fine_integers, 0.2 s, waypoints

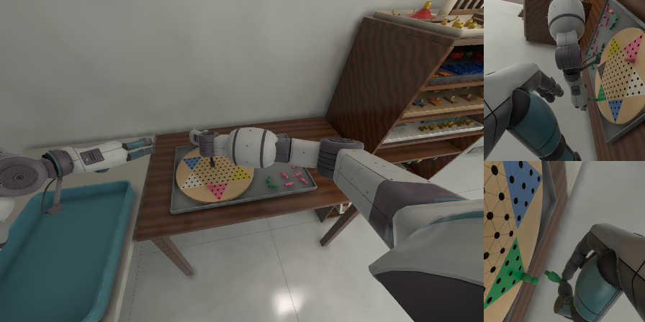R 920 -205 108, 63 -64 -45, 69 72 -5, 0, tips 25 42 134, 27 69 136, 9 56 78. L 730 113 266, 72 -24 -66, 12 97 -22, 119, tips 21 14 152, 30 -130 154, 6 -130 154. Base. Camera 188 -35 684, 62 -30 -72, -44 -90 0
92021,-20531,10794,7485,19352,-5298,14,2476,4230,13359,2724,6934,13589,899,5635,7814,73026,11256,26621,316,23073,-3152,11900,2140,1363,15190,2991,-12968,15357,579,-13020,15446,0,0,0

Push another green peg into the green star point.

91989,-20564,10496,7180,19550,-5846,39,2562,4759,13075,2819,6441,13307,902,5639,7800,73028,11249,26614,316,23073,-3151,11900,2139,1349,15195,2994,-12957,15361,579,-13008,15449,-3,-9,-2
